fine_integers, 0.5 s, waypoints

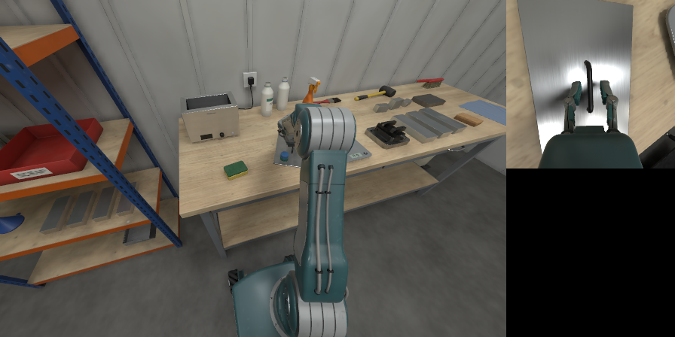R 624 -216 28, 34 -40 -85, -40 -88 26, 28. Base. Head -13 48. Camera 19 136 582, 65 -15 -74, -23 -97 0
62397,-21648,2837,26842,-4855,5941,2769,0,0,0,-2316,8311

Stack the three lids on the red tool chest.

62408,-21620,2880,26840,-4851,5940,0,0,-1,0,-2316,8311
